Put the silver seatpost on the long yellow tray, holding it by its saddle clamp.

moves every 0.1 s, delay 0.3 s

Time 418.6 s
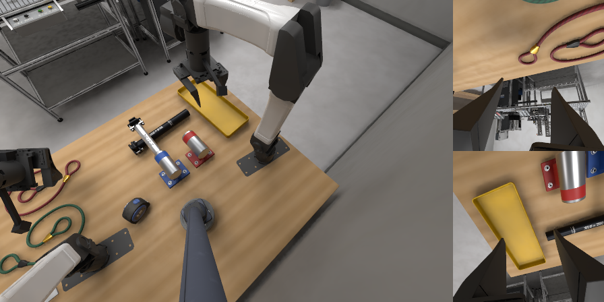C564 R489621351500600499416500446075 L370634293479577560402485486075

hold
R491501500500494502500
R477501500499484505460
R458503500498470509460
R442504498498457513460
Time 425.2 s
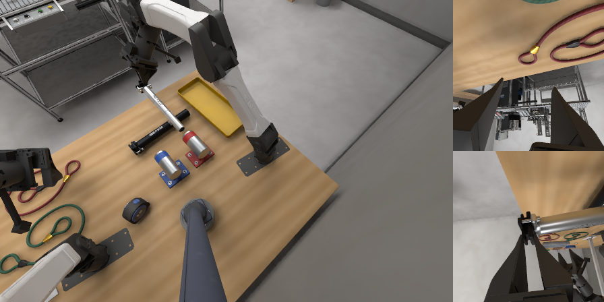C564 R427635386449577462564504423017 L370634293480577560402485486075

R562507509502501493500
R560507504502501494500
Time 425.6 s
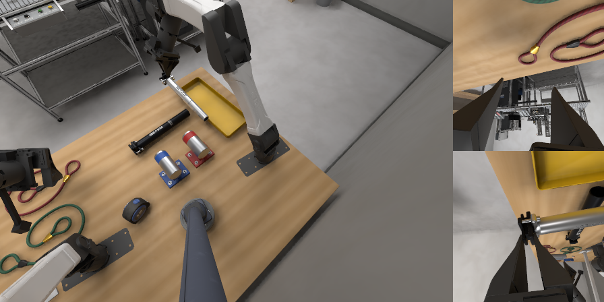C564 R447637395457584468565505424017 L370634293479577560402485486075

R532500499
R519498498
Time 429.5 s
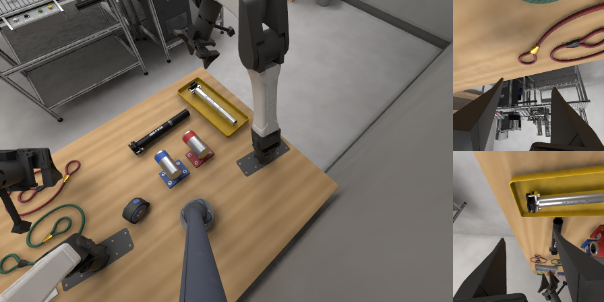C564 R476627400458589480567515427075 L370634293479577560402485486075

done
